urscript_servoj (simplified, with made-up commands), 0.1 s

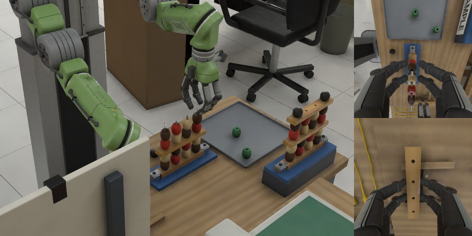R joints 7 8 37 35 151 97 53, 543 -254 25, 0 0 -100, -1 100 0, 24, tips 18 -19 146, 18 21 146, -18 20 146, -18 -20 146. L joints -18 -12 57 66 56 -143 -105, 472 71 186, 1 0 -100, 100 1 1, 21, tips 19 19 147, 18 -19 146, -18 -19 147, -18 19 146. Torso joints 835. Base. Camera 1361 -854 1019, -60 57 -57, 67 74 3
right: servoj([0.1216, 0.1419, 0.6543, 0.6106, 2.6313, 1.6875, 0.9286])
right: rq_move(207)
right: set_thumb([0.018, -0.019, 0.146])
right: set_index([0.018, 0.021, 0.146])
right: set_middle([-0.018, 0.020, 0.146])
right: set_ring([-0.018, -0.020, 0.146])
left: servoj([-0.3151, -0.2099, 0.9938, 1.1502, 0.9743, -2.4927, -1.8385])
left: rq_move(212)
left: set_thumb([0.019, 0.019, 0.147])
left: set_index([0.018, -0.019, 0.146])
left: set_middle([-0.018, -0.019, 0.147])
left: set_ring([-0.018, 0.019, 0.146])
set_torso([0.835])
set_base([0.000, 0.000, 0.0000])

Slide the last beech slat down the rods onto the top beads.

right: servoj([0.1204, 0.1419, 0.6551, 0.6112, 2.6304, 1.6883, 0.9298])
right: rq_move(238)
right: set_thumb([0.018, -0.009, 0.143])
right: set_index([0.018, 0.006, 0.141])
right: set_middle([-0.018, 0.007, 0.142])
right: set_ring([-0.018, -0.007, 0.142])
left: servoj([-0.2156, -0.2208, 1.0069, 1.1605, 1.0030, -2.5286, -1.9092])
left: set_thumb([0.019, 0.018, 0.147])
left: set_index([0.018, -0.018, 0.146])
left: set_middle([-0.018, -0.019, 0.146])
left: set_ring([-0.018, 0.018, 0.146])
set_base([0.000, 0.000, -0.0001])
